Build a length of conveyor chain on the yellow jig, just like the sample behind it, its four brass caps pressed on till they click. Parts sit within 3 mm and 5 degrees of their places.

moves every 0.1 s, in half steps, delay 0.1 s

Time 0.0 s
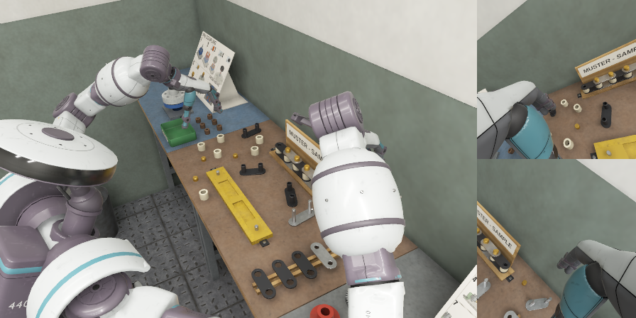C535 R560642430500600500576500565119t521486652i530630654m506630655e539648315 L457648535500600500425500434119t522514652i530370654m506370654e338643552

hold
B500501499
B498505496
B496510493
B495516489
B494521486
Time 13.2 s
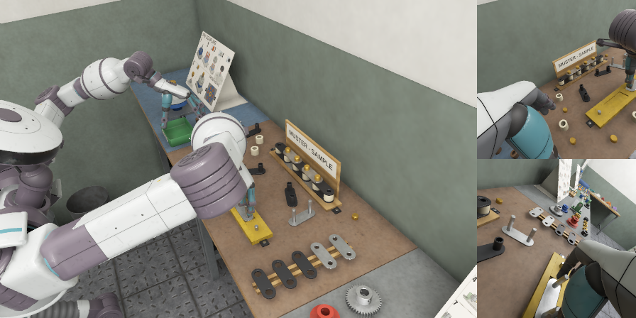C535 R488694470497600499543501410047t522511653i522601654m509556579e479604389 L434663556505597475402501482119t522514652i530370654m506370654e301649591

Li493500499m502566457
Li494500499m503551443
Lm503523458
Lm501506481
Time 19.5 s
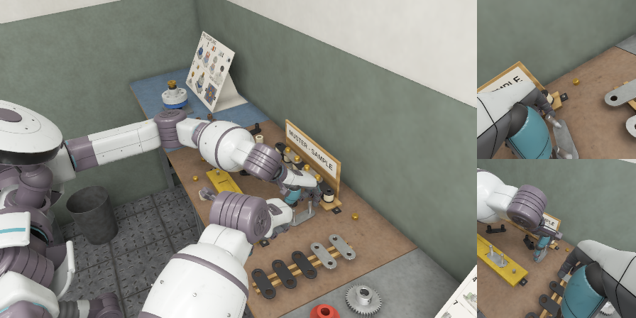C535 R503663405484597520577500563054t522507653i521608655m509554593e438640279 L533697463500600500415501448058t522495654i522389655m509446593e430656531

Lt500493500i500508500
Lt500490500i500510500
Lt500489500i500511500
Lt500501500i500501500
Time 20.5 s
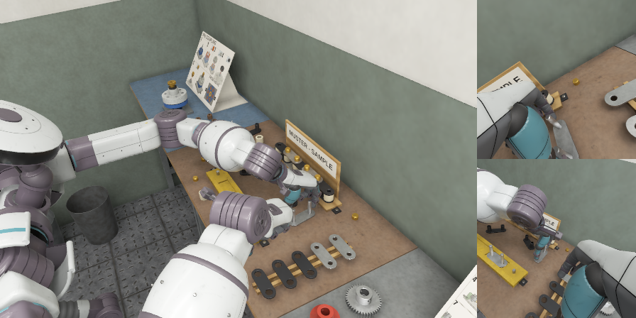C535 R503663405484597520577500563054t522507653i521608655m509554593e438640279 L533696463500600501414500448046t522489654i522398655m509447589e430656531

L472456515503530500500i501510499m500500496
L463462523503534500500m500500496e465480555
L459470527503536500500e460484561
L454478529504536501500m500500496e457492561
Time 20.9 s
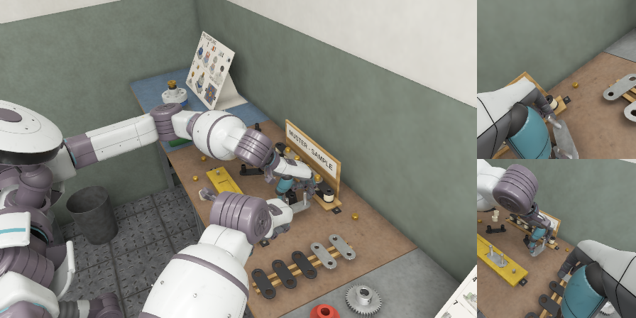C535 R503663405484596521577500563054t522507653i521608655m509554593e438640279 L528688466500600503406502465046t521489653i521398655m509446584e425652539

L453486527504536501500e454500559
L453488527504536501500e453500557
L452490529504538501500m500498499e451502556
L452494529503538503500e450506554
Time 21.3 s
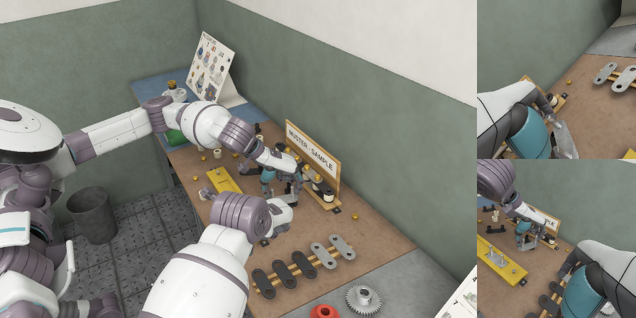C535 R503663405484596521577500563054t522507653i521608655m509554593e438640279 L518684472502600507400503491046t521489653i521398655m509446580e416651551

L452494529501536501500e448504550
L452498529501536501500
L452496529504536501500
L452498529504536501500
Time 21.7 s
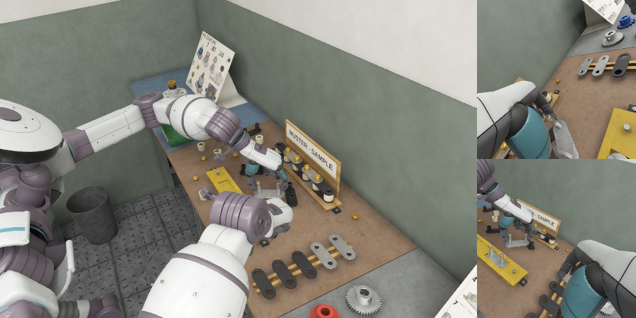C535 R503663405484596521577500563054t522507653i521608655m509554593e437639279 L508683478504600509402502519047t521489653i521398655m509444579e405652562

L452498529503536503500
L452500529503536503500
L453498530504536501500
L452500529504536501500e455500532
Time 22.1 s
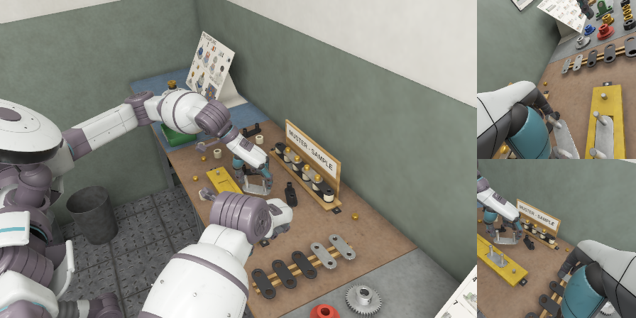C535 R503663405484596521577500563054t522507653i521608655m509554593e437639279 L498683484506599511410501544047t521489653i521398655m509444579e394654571

L452502529503536503500e453500530
L452502529503536503500e452504529
L453500530504536501500
L452506529504536501500
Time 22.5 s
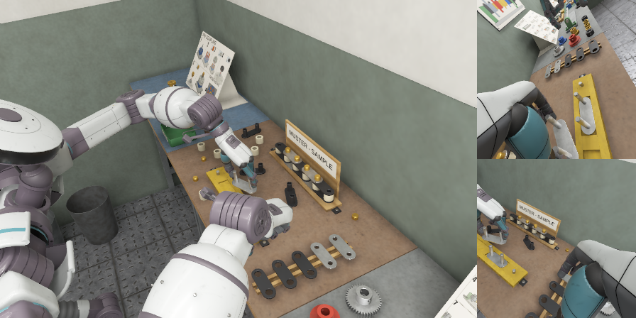C535 R503663405484596521577500563054t522507653i521608655m509554593e438640279 L489683489509599512423499564047t521489653i521398655m509444579e384654577

L452510529503536503500
L454514529504536504500
L457520526504536504500
L468526520503528503500
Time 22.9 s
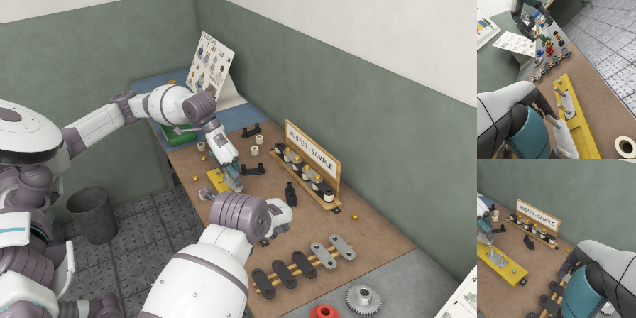C535 R503663405484596521577500563054t522507653i521608655m509554593e438640279 L479685495513598513443497582047t521489653i521398655m509444579e375657582

L481528512501516501500
L492520506501506501500
hold
L500500500
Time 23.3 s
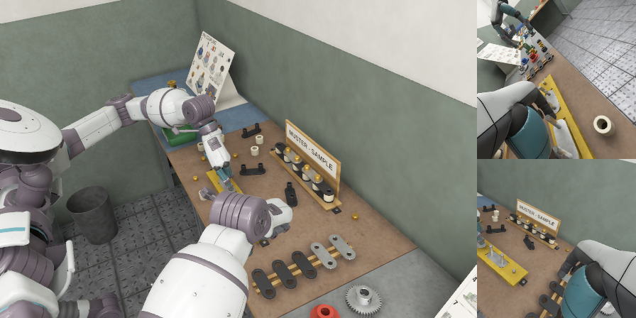C535 R503663405484596520577500563054t522507653i521608655m509554593e438640279 L473690499514598512458495591047t521489653i521398655m509444579e371660583

Le503492500
hold
hold
hold
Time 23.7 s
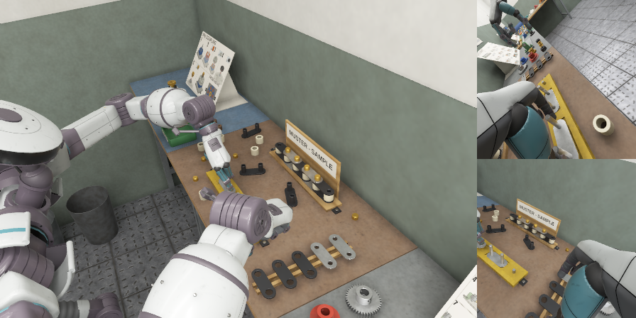C535 R503663405484597520577500563054t522507653i521608655m509554593e438640279 L473691499514598513458494591047t521489653i521398655m509444579e371660584

hold
L501500499500502497500
L501502499501502496500
L501508499
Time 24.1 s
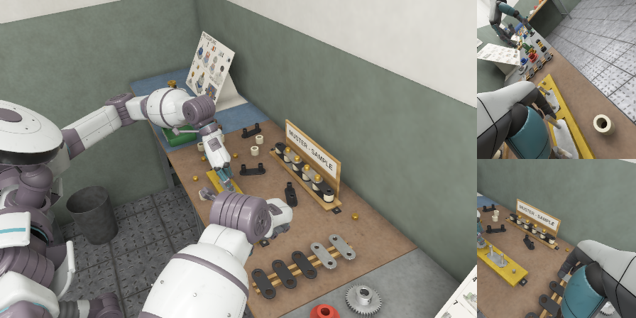C535 R503663405484597520577500563054t522507653i521608655m509554593e438640279 L473691499515598513459495591047t521489653i521398655m509444579e371660584

L500512500500500497500
L498510496
L498502496499500501500
L501500499492500509500
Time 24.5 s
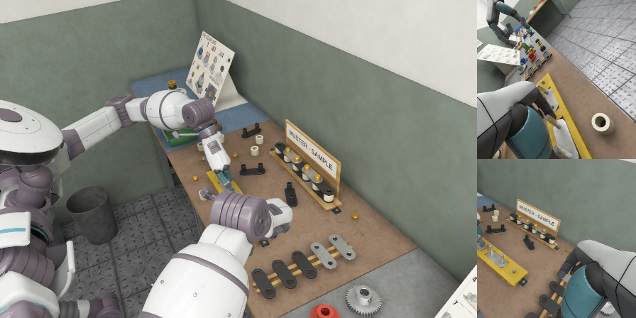C535 R503663405484597520577500563054t522507653i521608655m509554593e438640279 L473693499516598513459495591047t521489653i521398655m509444579e370661584

L507502504485500516500
L509504508484500518500
L509504508485500516500
L506502505
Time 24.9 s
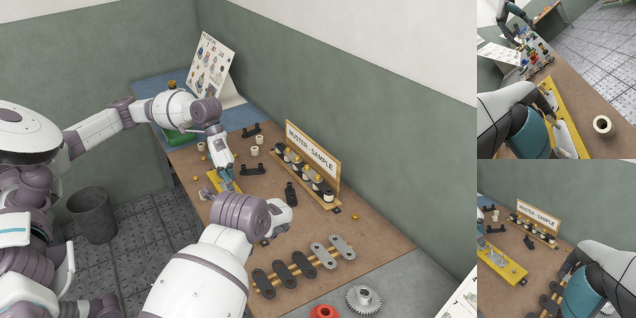C535 R503663405484597520577500563054t522507653i521608655m509554593e438640279 L474694499506600503459500591047t521489653i521399654m509444579e372663583

L503500503499500504500
L500498500
L500498500500500500500
hold
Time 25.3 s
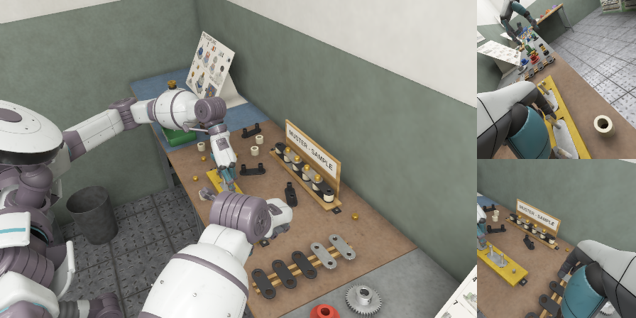C535 R503663404484597520577500563054t522507653i521608655m509554593e438640279 L474694500502600501459500591047t521489653i521399654m509444579e373664582

hold
hold
L499500499t500495500i500505500
Lt500499500i500501500
Lt500501500i500499500
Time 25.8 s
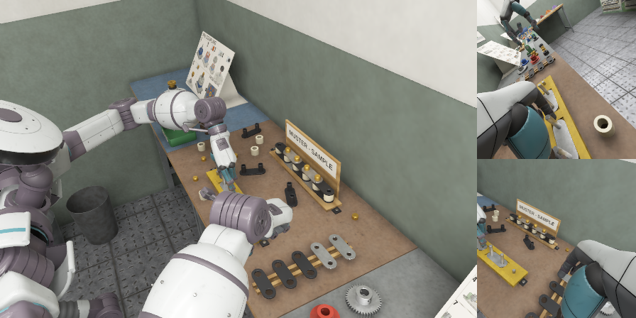C535 R503663405484597520577500563054t522507653i521608655m509554593e438640279 L474694500503600501459500591048t521489653i521398655m509444579e373664582

hold
Lt500501500i500499500
Lt500501500i500499500
Lt500505500i500495500m500500501
Lt500507500i500491500m500501506
Lt500507500i500491500m500500507
Lt500503500m500500507
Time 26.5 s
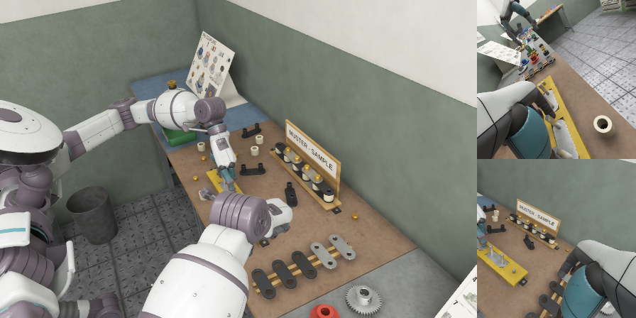C535 R503663405484597520577500563054t522507653i521608655m509554593e438640279 L474694500503600501459500591054t521494653i521393655m509444580e373664582

Lm500500507
Lm500501506
L500490500
L500472500e501482501
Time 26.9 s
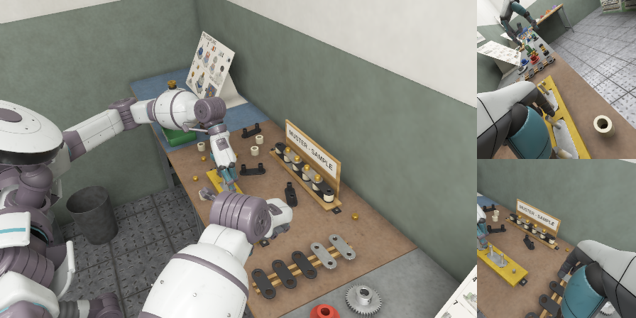C535 R503663405484597520577500563054t522507653i521608655m509554593e438640279 L474694500503600501459500591062t521498653i521386655m509445591e373664582

L500448500501504499500m500500501e508470500
L500424500501510496500e514466497
L520428494501514493500e529472489
L553450486501516493500e557482474
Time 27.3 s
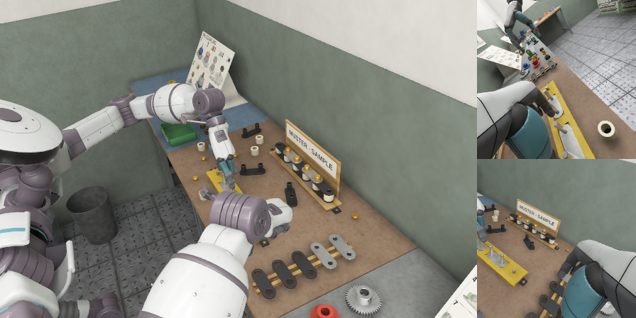C535 R503663405484597520577500563054t522507653i521608655m509554593e438640279 L474684500504600501462501593062t521498653i521386655m509446593e374659582

L583484481503518494500e578492460
L598504476503518494500e583500451
L599516475502516491500e581506447
L598518476502516491500e578506444
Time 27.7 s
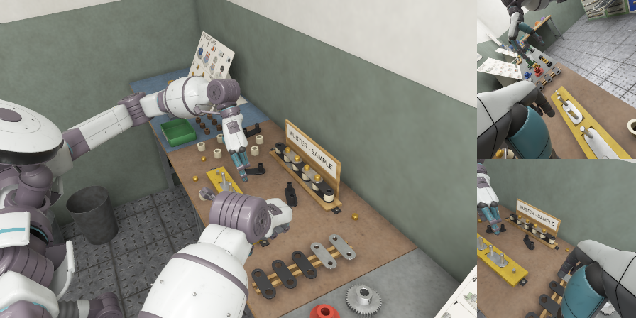C535 R503663405484597520577500563054t522507653i521608655m509554593e438640279 L490678496509600501474501597062t521498653i521386655m509446593e389657574

L597518478504518490500e577504440
L600518477502518489500e575502436
L598520476502516489500e571500435
L591522478502516491500e565502432
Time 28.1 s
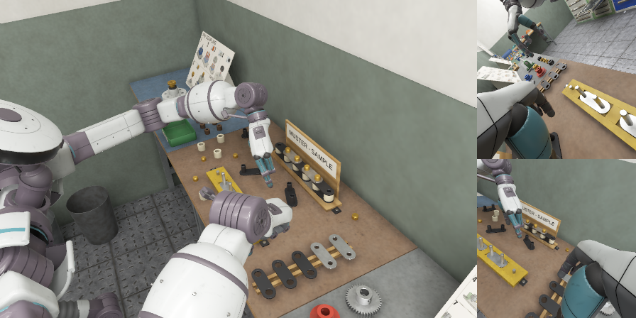C535 R503663405484597520577500563054t522507653i521608655m509554593e438640279 L511681491516599501487501599062t521498653i521386655m509446593e406658561

L570524483504512493500e551502444
L544528491503508494500e528506466
L521526498503504494500
hold
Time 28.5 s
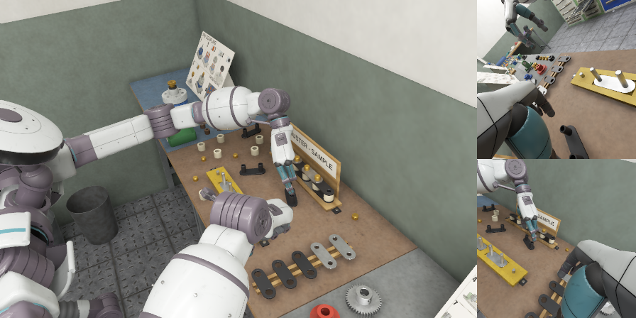C535 R503663404484597520577500563054t522507653i521608655m509554593e438640279 L526687487520598500497500600062t521498653i521386655m509446593e417658549

hold
hold
hold
L500502500
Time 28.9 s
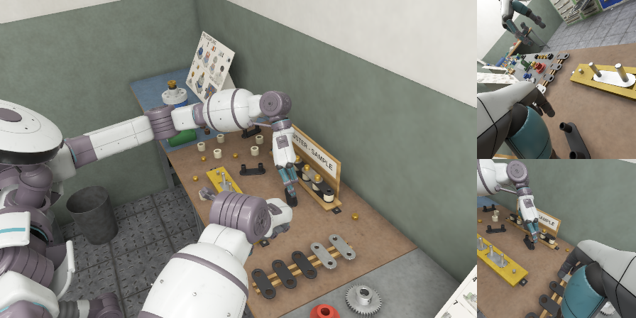C535 R503663405484597520577500563054t522507653i521608655m509554593e438640279 L527688487521598501497500600062t521498653i521386655m509446593e417659549

hold
hold
hold
L500512500
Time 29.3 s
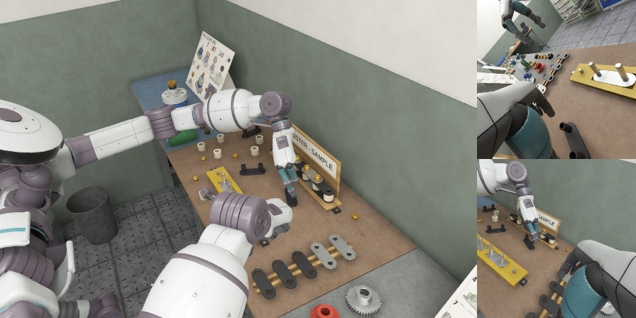C535 R503663405484597520577500563054t522507653i521608655m509554593e438640279 L527688487521598501497500600062t521498653i521386655m509446593e417659549

L499526501
L499538501497500500500
L499542501
L499536501
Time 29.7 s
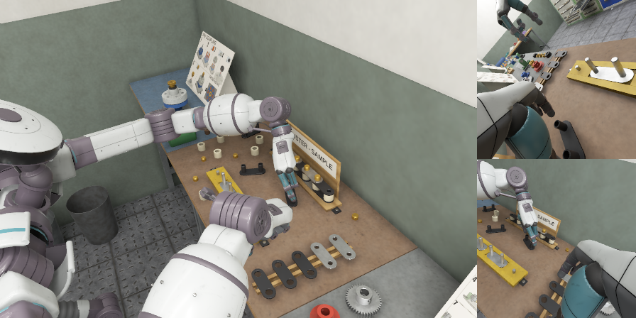C535 R503663405484597520577500563054t522507653i521608655m509554593e438640279 L527694487521598500497501600062t521498653i521386655m509446593e417662549

L500526500
L501512499
L500504500
hold
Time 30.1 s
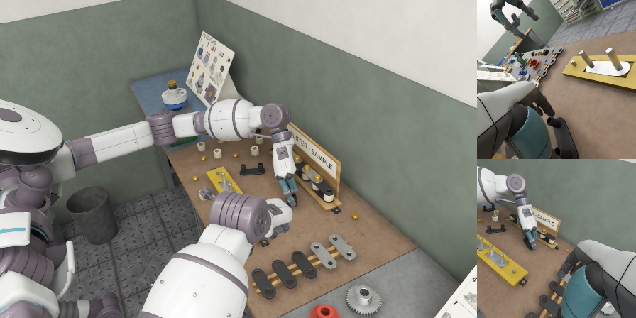C535 R503663405484597520577500563054t522507653i521608655m509554593e438640279 L527699487521598500497501600062t521498653i521386655m509446593e416666549

hold
Lt500498500i500502500
Lt500494500i500505500
Lt500491500i500509500
Lt500489500i500510500
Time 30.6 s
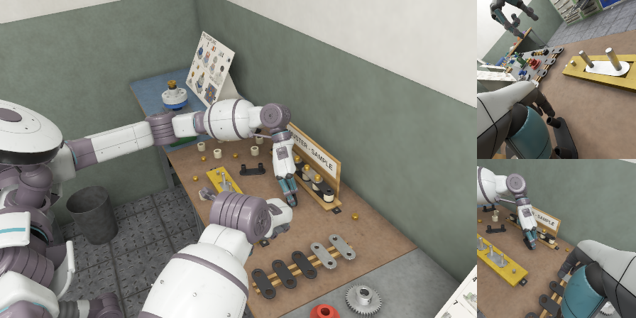C535 R503663405484597520577500563054t522507653i521608655m509554593e438640279 L526699488521598500497501600059t521496653i521389655m509446593e416666549

Lt500495500i500511500
Lt500498500i500502500
Lt500494500i501506500m500500497
Lt500489500i501509500m500501496
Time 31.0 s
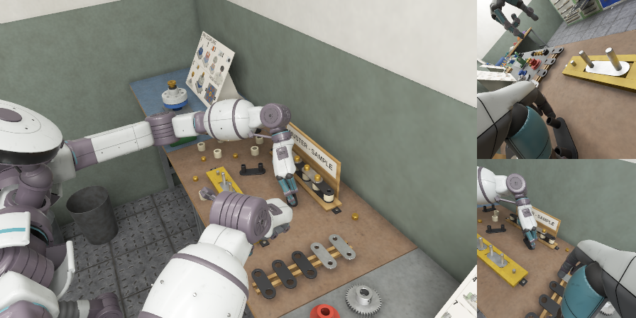C535 R503663405484597520577500563054t522507653i521608655m509554593e438640279 L526699488521598500497501600051t521492653i521395655m509446593e416666549

L499498499m500500496
L493486490500496500500t501488500i501511500m500500496e495486509
L481470480500492500500m500500496
L460454463501486499500m500500496
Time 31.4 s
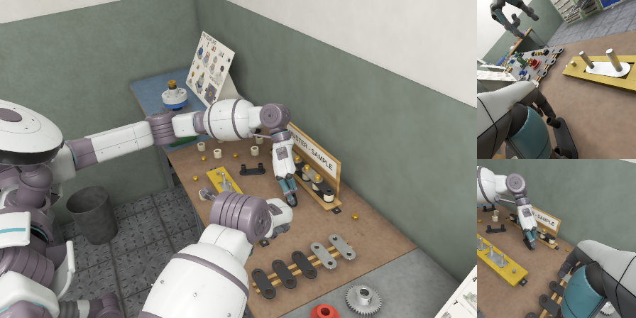C535 R503663405484596520577500563054t522507653i521608655m509554593e438640279 L526698487521598500496501600050t521491653i521395655m509446588e415665550

L443448447500480500500m500500496
L431446439500476500500
L429446435499476501500t500488500m500500496e474468531
L429450432499476501500e478462526
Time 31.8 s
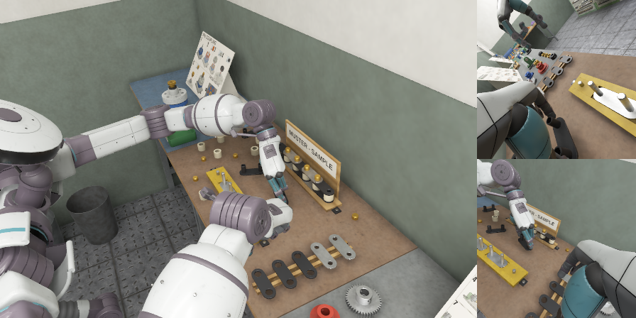C535 R503663405484596521577500563054t522507653i521608655m509554593e438640279 L515688477522598504482500598050t522491653i521395655m509446583e410661556

L429452432499476501500e481466521
L429466435499478501500m500499498e488470513
L435478440499480501500
L456502459499486501500
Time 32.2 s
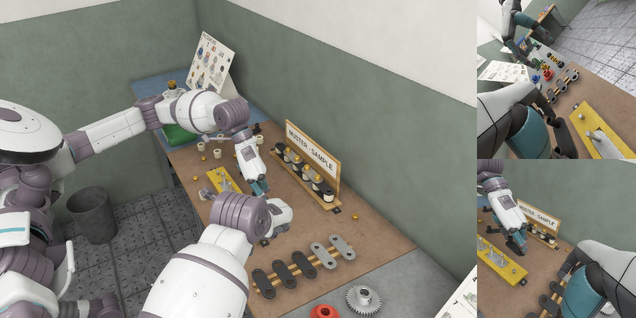C535 R503663405484596521577500563054t522507653i521608655m509554593e438640279 L500678463520598507465500594050t522490653i521394655m509446580e407653561

L479516478
L493518493499498501500
hold
hold
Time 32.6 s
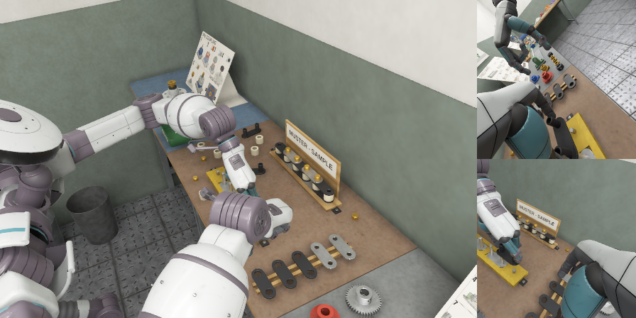C535 R503663404484596520577500563054t522507653i521608655m509554593e438640279 L494680457520598508459500591051t522490653i521394655m509445579e406653561

hold
hold
hold
L500502500500502497500
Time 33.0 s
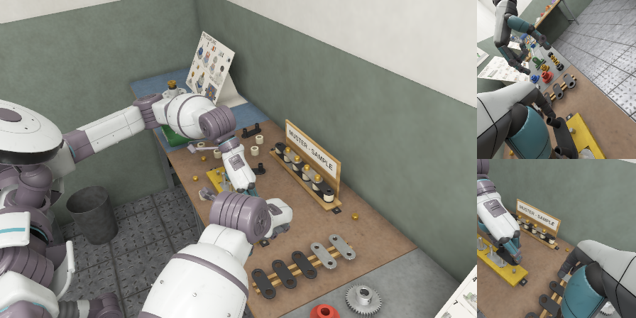C535 R503663405484597520577500563054t522507653i521608655m509554593e438640279 L494680457519598508459501591051t522490653i521394655m509445579e406653562

L499506499
L497512500500502497500
L497518500
L500524500
